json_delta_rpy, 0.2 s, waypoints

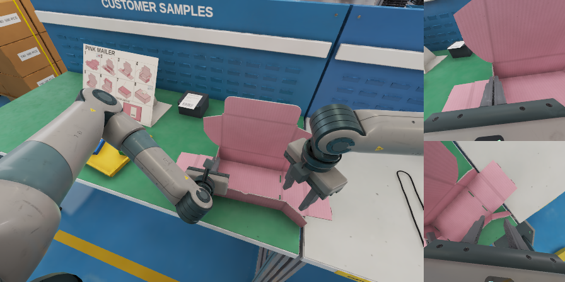R 459 -134 120, 8 -3 -100, -79 -61 -4, 56. L 581 116 47, 90 0 -43, 0 -100 0, 2. Base. Head 14 45. Camera 132 19 612, 68 17 -71, 24 -97 0

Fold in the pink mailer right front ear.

{"right": {"position": {"x": -37.8, "y": -21.0, "z": 0.2}, "rotation": {"roll": 0.6, "pitch": 1.3, "yaw": -11.3}}, "left": {"position": {"x": -3.1, "y": -0.2, "z": -12.0}, "rotation": {"roll": 0.2, "pitch": 0.1, "yaw": -0.2}, "grip": 0.00}, "base": {"forward": 0.0, "left": -0.1, "turn_left": 0.0}}
